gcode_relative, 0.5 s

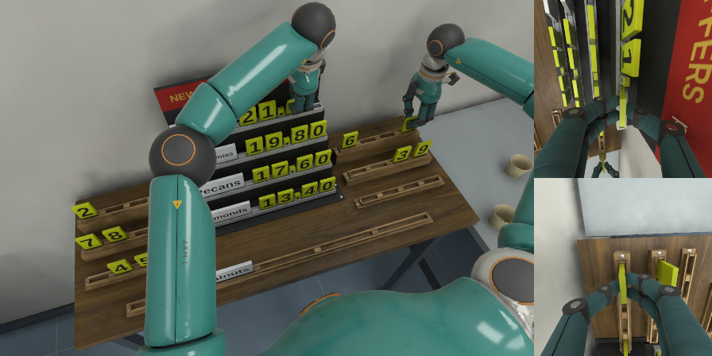R 562 -421 105, -1 0 -100, -100 0 1, 5, tips 0 -11 147, 12 10 148, -12 11 148. L 593 -96 248, 29 -2 -96, 96 -5 29, 3, tips 0 10 145, 12 -11 146, -12 -10 146. Base. Camera 56 124 803, 54 -14 -83, -31 -95 -4

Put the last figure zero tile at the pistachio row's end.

T1 G91 G1 X0.0 Y0.0 Z0.0 A0.0 B0.0 C0.0 S0.0
T1 M100 (thumb) 0.0 14.3 -7.0
T1 M100 (index) 0.0 -10.8 -5.2
T1 M100 (middle) 0.0 -11.0 -4.3
T2 G91 G1 X9.2 Y-0.7 Z-4.6 A-0.2 B-7.6 C-0.1 S0.0
